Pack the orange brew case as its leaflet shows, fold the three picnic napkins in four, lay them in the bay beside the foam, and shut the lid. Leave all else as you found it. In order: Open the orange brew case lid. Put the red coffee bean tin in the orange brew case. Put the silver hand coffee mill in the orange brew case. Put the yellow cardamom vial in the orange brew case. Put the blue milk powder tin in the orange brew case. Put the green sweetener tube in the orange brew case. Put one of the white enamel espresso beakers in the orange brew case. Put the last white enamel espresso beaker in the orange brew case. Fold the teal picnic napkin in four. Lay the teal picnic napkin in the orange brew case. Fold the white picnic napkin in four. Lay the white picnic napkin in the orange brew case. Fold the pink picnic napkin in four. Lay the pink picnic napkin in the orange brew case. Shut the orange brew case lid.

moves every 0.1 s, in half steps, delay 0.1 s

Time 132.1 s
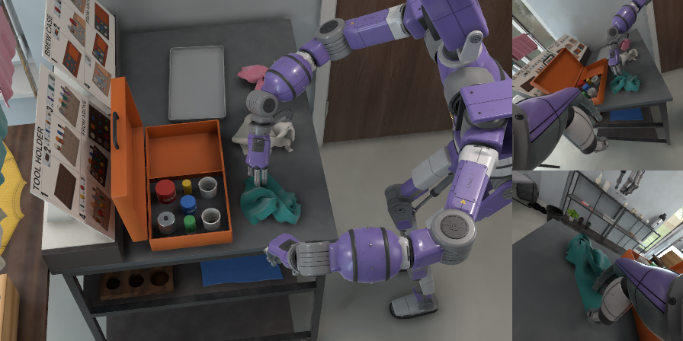C554 R503928556500600498486498401025t515527623i523567624m506568624r490540565e556864630 L519881457500600500560500420032t515477624i521430626m504430625r488430622e603827444

Rt502522494i499490498m500490497r500500497
R500500500499500501500t499485504i501507502m500506503r500500502
Rt498480507i501508503m500507504
Rm500507503
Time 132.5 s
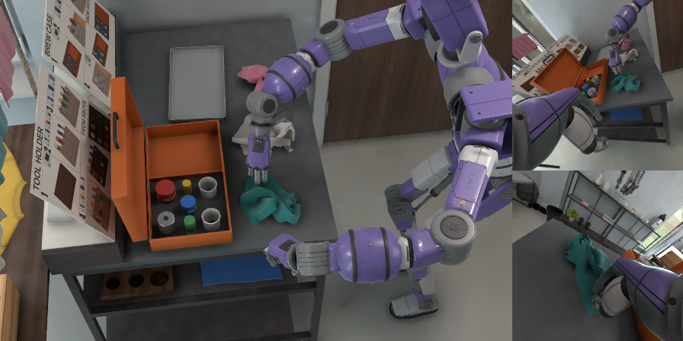C554 R503928556499600497486497401016t516534623i523565625m506566625r490540565e556864630 L519880457500600500560500420032t515477624i521430626m504430625r488430622e603827444

Rt499491502i501503501
Rt499496501i500498500m500498500
Rt499496501i500497500
Rt499499501i500496500
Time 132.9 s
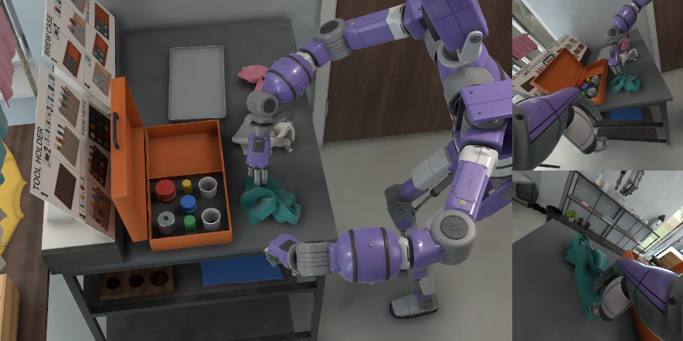C554 R503927555499600497486497401019t515532623i524566626m506566625r490540566e556864630 L519881456500600500560500420032t515477624i521430626m504430625r488430622e603827444

Rt500501500i500497499m500498499
Rt501512497i499493498m500493498r500500498
Rt502521492i498488496m500488495r500500497
Rt502524490i498488496m499488495
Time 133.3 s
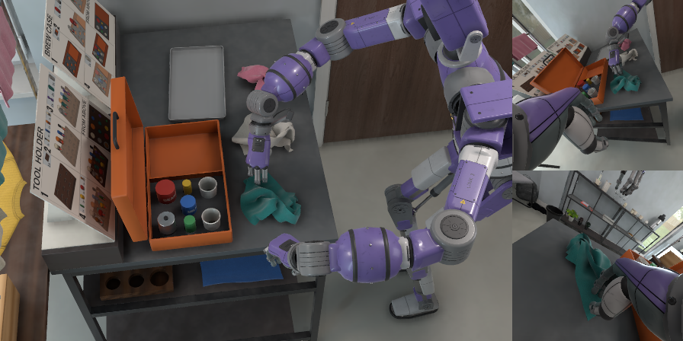C554 R503928556500600497486497401002t516542621i523558624m506559623r490540564e556864630 L519881457500600500560500420032t515477624i521430626m504430625r488430622e603827444

Rt499490503i501504502m500503502r500500502
hold
Rt499486505
Rt500501500i500501500m500498500r500500499
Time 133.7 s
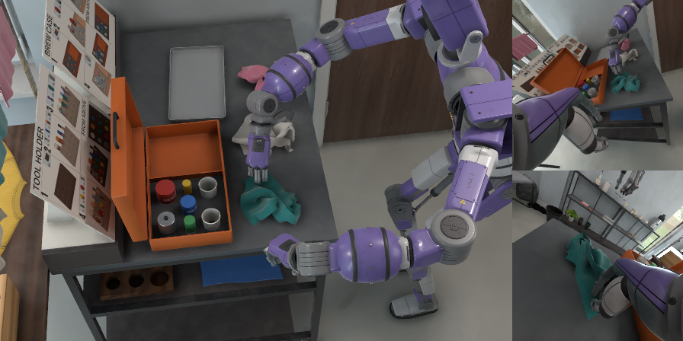C554 R503928556499600497486497401009t515536623i523560625m506561625r490540566e556864630 L519880457500600500560500420032t515477624i521430626m504430625r488430622e603827444

Rt501512496i499494498m500493497r500500497
Rt502521492i498490496m499488495
Rt503522491i499489496m499490495r500500497
Rt502515493i499492497r500500497
